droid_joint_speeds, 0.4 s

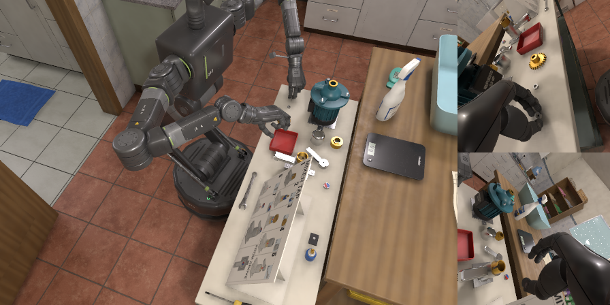R joints 110 70 -98 132 70 -39 11, 434 -155 1064, 46 8 -88, 45 84 31, 35, tips 15 22 124, 23 72 126, 6 72 125, -10 40 66, -21 39 59. L joints 97 83 -128 129 69 -27 -3, 313 255 816, 0 0 -100, -60 80 0, 11, tips 15 -34 124, 24 -60 126, 6 -58 125, -10 -43 56, -22 -41 51. Torso joints 281. Base. Camera 708 -831 1976, -33 46 -82, 85 53 -4

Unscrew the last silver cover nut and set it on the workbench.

[0.00, 0.00, 0.00, 0.00, 0.00, 0.00, 0.00, 0.63, 0.000, 0.000, 0.000, 0.000, 0.000, 0.000, 0.000, 0.000, 0.000, 0.000, 0.000, 0.000, 0.000, 0.000, 0.000, 0.00, 0.00, 0.00, 0.00, 0.00, 0.00, 0.00, 0.78, 0.000, 0.006, 0.000, -0.001, -0.007, -0.001, 0.000, -0.008, 0.000, 0.000, 0.005, 0.015, 0.000, 0.003, 0.016, 0.000, 0.000, 0.000, 0.000]
